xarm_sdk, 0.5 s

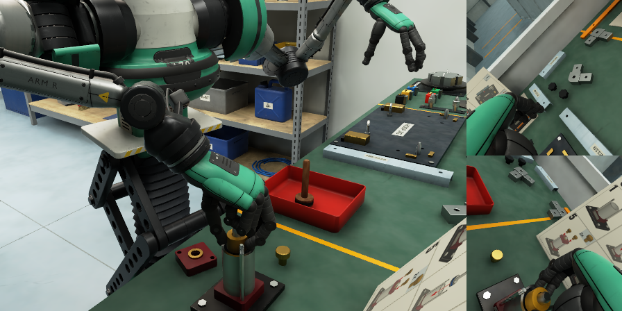R 436 -143 116, -1 1 -100, 71 71 0, 23, tips 15 26 124, 24 65 125, 6 63 125, -10 43 56, -22 42 51. L 315 447 258, 1 0 -100, -100 0 -1, 96, tips 15 12 123, 21 -106 124, 4 -106 125, -12 -107 122, -28 -104 102. Base. Camera 777 -443 435, -69 60 -40, 66 75 -2
right.set_servo_cartesian([435.7, -142.8, 115.8, -180.0, -1.2, 135.0])
right.set_gripper_position(205)
right.move_thumb(14.6, 26.1, 124.2)
right.move_index(23.5, 64.9, 125.4)
right.move_middle(6.0, 63.5, 125.2)
right.move_ring(-10.4, 43.3, 56.1)
right.move_little(-21.9, 41.5, 50.9)
left.set_servo_cartesian([315.2, 446.9, 258.3, -179.6, 0.2, -90.2])
left.set_gripper_position(850)
left.move_thumb(15.1, 12.0, 123.1)
left.move_index(21.1, -105.7, 124.2)
left.move_middle(4.0, -106.2, 125.3)
left.move_ring(-12.5, -106.9, 121.5)
left.move_little(-28.1, -104.4, 102.2)
base.move(0.0, 0.0, 0.0)

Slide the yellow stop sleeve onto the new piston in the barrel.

right.set_servo_cartesian([436.2, -142.7, 117.8, -180.0, -1.2, 135.0])
right.set_gripper_position(227)
right.move_thumb(14.4, 24.5, 124.3)
right.move_index(23.8, 66.7, 125.5)
right.move_middle(6.0, 65.2, 125.3)
right.move_ring(-10.6, 43.5, 56.0)
right.move_little(-21.5, 41.6, 50.9)
base.move(0.1, 0.1, 0.0)
